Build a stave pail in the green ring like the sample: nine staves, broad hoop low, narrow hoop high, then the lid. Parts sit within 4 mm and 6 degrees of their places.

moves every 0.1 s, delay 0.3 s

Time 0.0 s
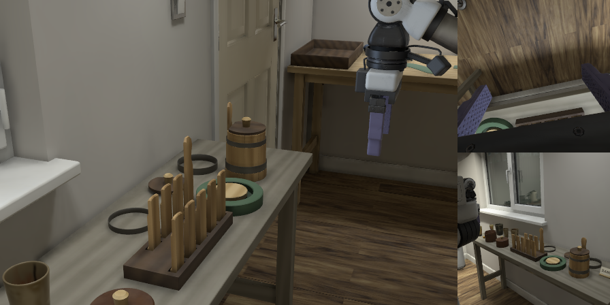C520 R563578475500600499464499407110e641559451

hold
B505501500
B517504500
B532508500
B545511500
B552512500
B552512500
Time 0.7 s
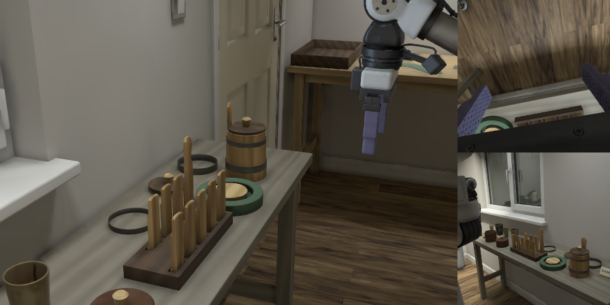C520 R559577475499600499464499407110e638559451

B544511500
B531508500
B515504500
hold
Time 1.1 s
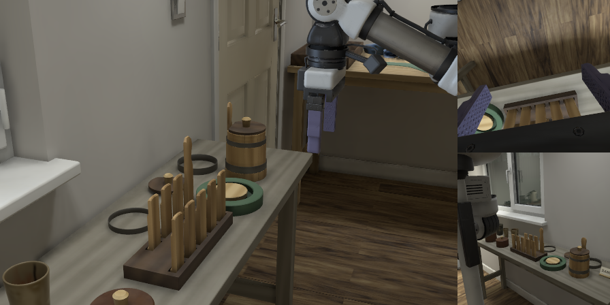C520 R537578479500600499464499407110e617559454

hold
hold
hold
hold
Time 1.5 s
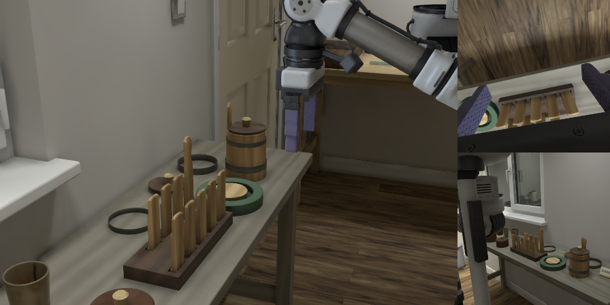C520 R531578479500600499464499407110e608559455

hold
R498500504500503500460e498496500
R494500509500507500460e496488500
R489500517500513500460
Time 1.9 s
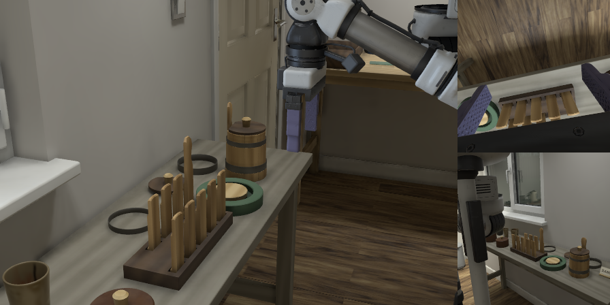C520 R531578479500600499464499407110e609559455

R484500524500520500460e490470501
R480500531500525500460e486455504
R477500535500528500460e481452507
R475502538501530500469e476460509
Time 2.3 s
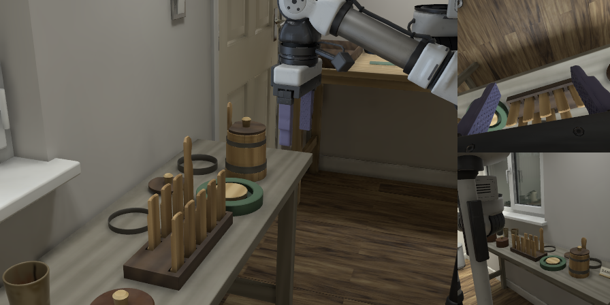C520 R527578484500600500451499413079e606556455

R475504538501531500500e469477509
R475511538501531501500e463499508
R475520538501531501500e460512508
R475531538500530500500e459519509
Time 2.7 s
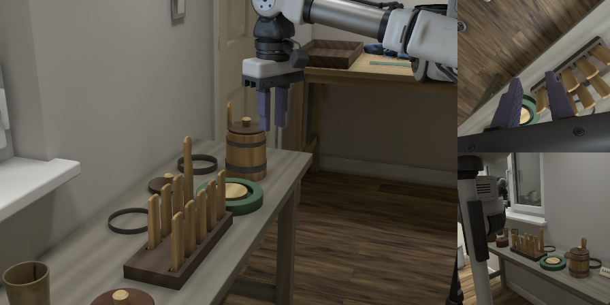C520 R517578499500600499420500440026e598537458

R476539538500530500500e460521511
R476543538500530501500e462522513
R476543537501530501500
R478540533500527500500
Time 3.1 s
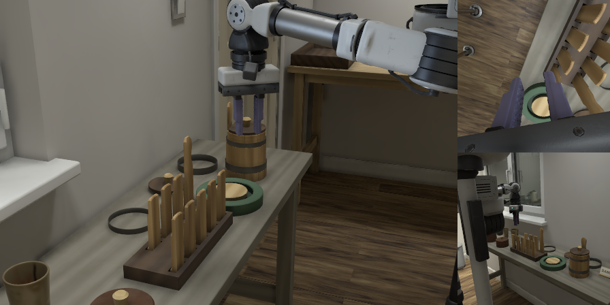C520 R507589515500600500402500482026e581540462

R481534528500523500500
R487524520500516501500
R492514512500510501500
R497506505
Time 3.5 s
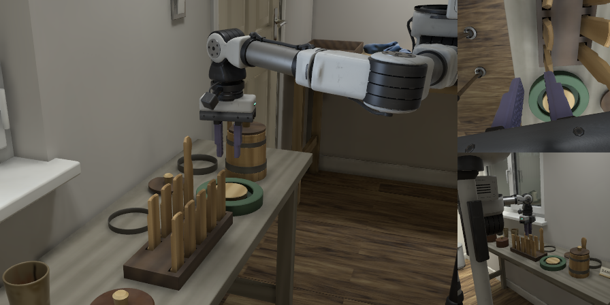C520 R497606530501600500403501523026e565550468

R499502502
hold
hold
R499502500e501499499
